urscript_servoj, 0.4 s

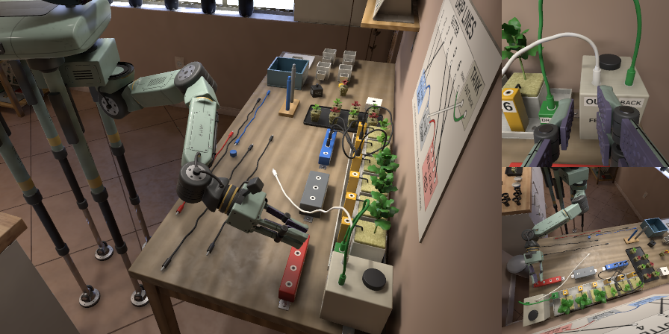R joints 28 113 111 73 134 69 -96, 733 -626 150, 88 -34 -34, -36 -93 1, 21. Torso joints 591. Base. Camera 610 -1104 724, 4 78 -63, 100 -6 -1
servoj([0.4824, 1.9766, 1.9393, 1.2773, 2.3416, 1.2119, -1.6818])
rq_move(209)
set_torso([0.591])
set_base([0.000, 0.000, 0.0000])

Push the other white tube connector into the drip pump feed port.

servoj([0.1296, 1.9186, 1.4697, 1.3746, 1.7065, 1.3130, -0.8456])
set_base([0.000, 0.000, -0.0001])
